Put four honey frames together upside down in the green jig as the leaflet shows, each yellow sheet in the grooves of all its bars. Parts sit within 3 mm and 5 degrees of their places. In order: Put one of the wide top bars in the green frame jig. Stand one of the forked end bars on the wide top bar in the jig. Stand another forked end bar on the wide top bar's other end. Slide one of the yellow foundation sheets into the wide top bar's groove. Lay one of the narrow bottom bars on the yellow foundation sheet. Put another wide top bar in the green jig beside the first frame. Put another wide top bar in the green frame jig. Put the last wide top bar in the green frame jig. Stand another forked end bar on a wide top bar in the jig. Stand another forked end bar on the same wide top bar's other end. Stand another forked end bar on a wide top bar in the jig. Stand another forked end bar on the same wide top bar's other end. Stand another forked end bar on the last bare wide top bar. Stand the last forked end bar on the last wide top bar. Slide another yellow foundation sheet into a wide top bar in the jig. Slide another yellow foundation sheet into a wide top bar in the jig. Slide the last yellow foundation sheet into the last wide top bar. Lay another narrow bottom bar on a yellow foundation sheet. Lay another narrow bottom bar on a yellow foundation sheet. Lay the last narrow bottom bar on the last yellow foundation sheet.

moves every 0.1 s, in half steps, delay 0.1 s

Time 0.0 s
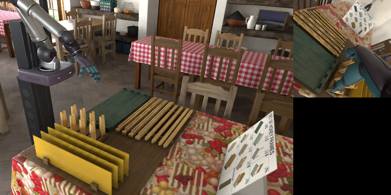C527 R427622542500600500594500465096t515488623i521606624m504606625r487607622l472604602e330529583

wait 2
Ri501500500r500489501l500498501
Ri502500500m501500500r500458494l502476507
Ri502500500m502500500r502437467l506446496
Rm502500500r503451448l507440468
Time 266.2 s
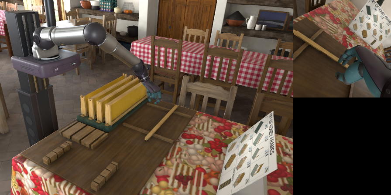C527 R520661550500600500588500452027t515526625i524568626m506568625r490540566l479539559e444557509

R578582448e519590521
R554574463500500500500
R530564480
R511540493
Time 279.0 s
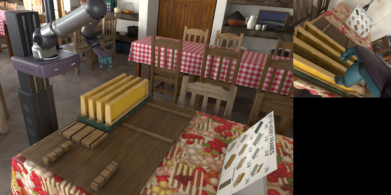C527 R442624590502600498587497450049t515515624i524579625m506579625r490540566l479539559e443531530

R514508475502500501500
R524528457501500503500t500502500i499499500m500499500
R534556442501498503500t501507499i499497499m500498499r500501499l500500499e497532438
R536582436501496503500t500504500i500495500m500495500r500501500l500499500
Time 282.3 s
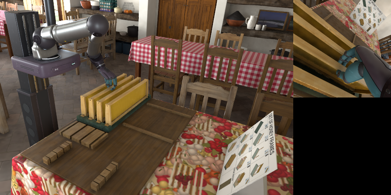C527 R451652575500600500588500452014t515532624i524561625m506561625r490540561l479540556e446548518

Rl500500498
Rr500501497l500501498
hold
hold
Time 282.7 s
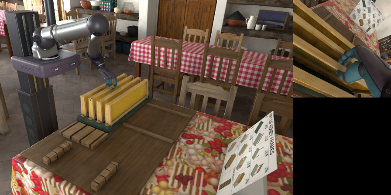C527 R451651575500600499588500452014t515532624i524561625m506561625r490541558l479540553e446547519

Rr499501498l500501498
R496500499
R496502499502500501500
R496504499r500502499
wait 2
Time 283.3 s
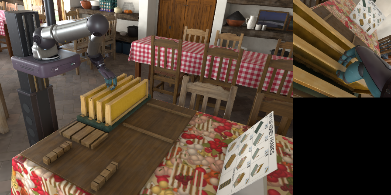C527 R451652575500600500588500452014t515532624i524561625m506561625r490543556l478541551e446548518

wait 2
Rt501508498i499496499m500496499
R498496499t500499500i500499500m500499500
Rt500498500i500502500m500502500
R498492499t500496500i500504500m500504500
R496478499t500497500i500505500m500505500
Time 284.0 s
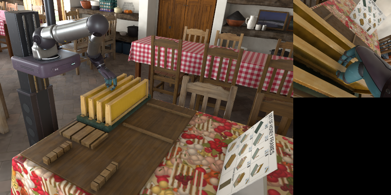C527 R451652575500600500588500452017t515529624i524562625m506562625r490543556l478541551e446547518

R496460501t500498500i500503500r500499501l500499501e485472489
R494440506t500498500i500504500m500504500r500499502l501498503e478460489
R489428513t500495500i500506500m500506500r500498506l501499505
R479420533t500494500i500507500m500506500r500499504l500499503
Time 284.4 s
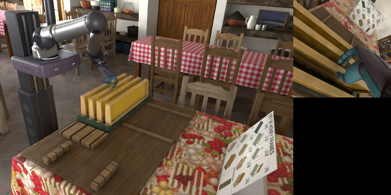C527 R451645575500600500588500452026t515526624i524568625m506568625r490542557l478540553e443542517

R469416551t500494501m500505500r500497504l500500502
R459416567t500493501i500506500m500506500r500498504l500500502e502460551
R458420571m500505500e505466556
R464432560t500495500i500505500m500505500e503474549
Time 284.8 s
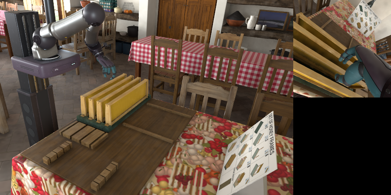C527 R447633582500600500588500452040t515519625i524574625m506574625r490539563l478539556e442535521

R473450546500500500500r500501501l500500502
R483468526r500501501
R489484513r500501501
Rl501500501
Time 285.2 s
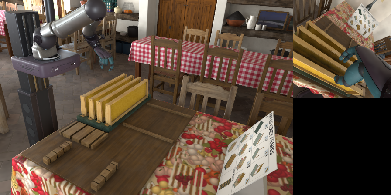C527 R442624591500600500588500452050t515515625i524579625m506579626r490540565l478539558e442531528

hold
hold
hold
hold
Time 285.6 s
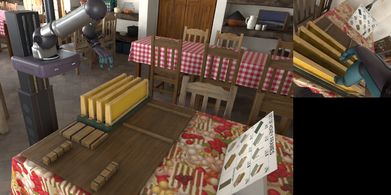C527 R442624591500600500588500452050t515514625i524579625m506579626r490540566l479539559e442531529

hold
hold
hold
hold
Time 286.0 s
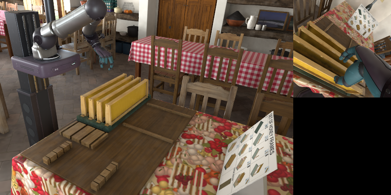C527 R442624591500600500588500452050t515514625i524579625m506579626r490540566l479539559e443531529

done
